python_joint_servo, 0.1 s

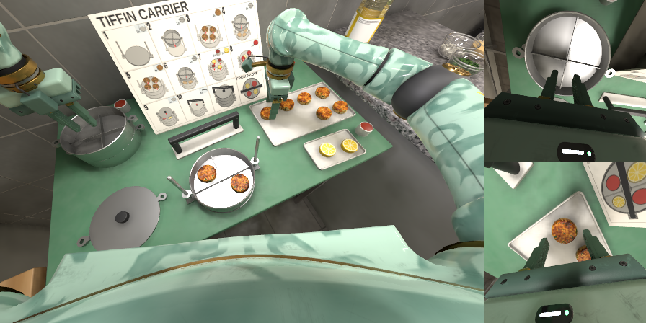R joints 86 26 -78 83 115 -115 5, 558 -131 40, 0 0 -100, 100 -2 0, 66. L joints 119 70 -109 107 129 -106 91, 464 378 115, 0 0 -100, 37 -93 0, 29. Torso joints 270. Base. Camera 158 -5 435, 46 -4 -89, -8 -100 0
right.servo_j([1.507, 0.452, -1.359, 1.450, 2.009, -2.016, 0.088])
right.gripper.move(0.066)
left.servo_j([2.085, 1.217, -1.898, 1.871, 2.258, -1.844, 1.592])
left.gripper.move(0.029)
torso.move(0.270)
base.move(0.000, 0.000, 0.000)

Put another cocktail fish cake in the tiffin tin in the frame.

right.servo_j([1.495, 0.450, -1.359, 1.448, 1.994, -2.006, 0.081])
